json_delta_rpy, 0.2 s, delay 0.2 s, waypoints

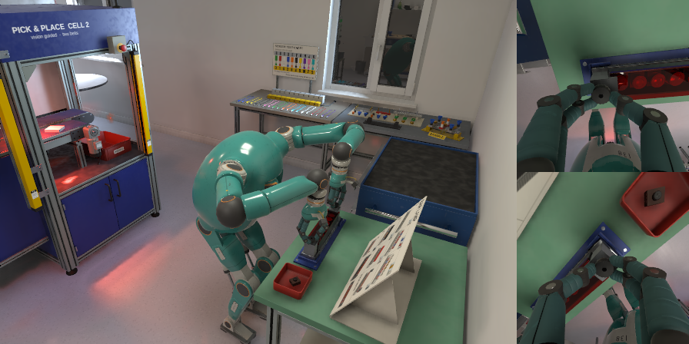R 440 -250 99, 1 1 -100, -68 -73 -1, 16, tips 0 -17 145, 12 17 146, -12 17 146. L 432 8 100, 0 0 -100, -13 -99 0, 16, tips 0 16 144, 12 -19 146, -12 -15 146. Base. Camera 773 -1204 874, -45 77 -46, 86 51 1

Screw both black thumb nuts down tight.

{"right": {"position": {"x": 0.7, "y": -2.2, "z": 0.1}, "rotation": {"roll": 0.1, "pitch": 0.2, "yaw": -27.0}, "grip": 0.02, "thumb": {"thumb_x": 0.0, "thumb_y": 32.1, "thumb_z": -19.0}, "index": {"index_x": 0.0, "index_y": -25.5, "index_z": -11.8}, "middle": {"middle_x": 0.0, "middle_y": -22.6, "middle_z": -10.6}}, "left": {"position": {"x": 2.2, "y": 0.8, "z": 0.0}, "rotation": {"roll": -0.1, "pitch": -0.6, "yaw": -27.0}, "grip": 0.02, "thumb": {"thumb_x": 0.0, "thumb_y": -30.3, "thumb_z": -17.5}, "index": {"index_x": 0.0, "index_y": 28.1, "index_z": -12.2}, "middle": {"middle_x": 0.0, "middle_y": 23.6, "middle_z": -11.3}}, "base": {"forward": 0.1, "left": -0.1, "turn_left": 0.0}}
